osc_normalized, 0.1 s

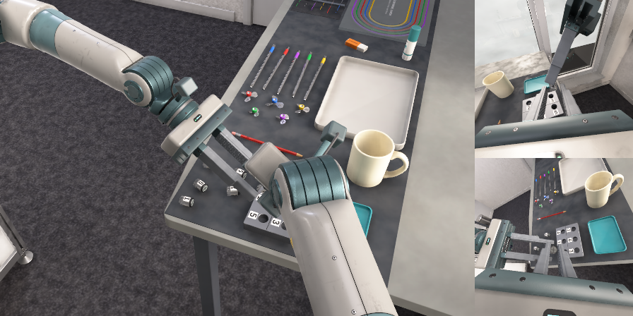R 659 115 146, 21 63 -75, 43 -75 -51, 18. L 644 137 125, 43 -75 -50, -86 -50 0, 34. Camera 386 -295 742, 31 60 -74, 89 -45 0

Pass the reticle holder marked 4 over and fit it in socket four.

[0.036, 0.043, -0.019, -0.049, -0.037, 0.000, 1.00, -0.058, 0.096, 0.038, 0.000, 0.000, 0.000, 0.47]
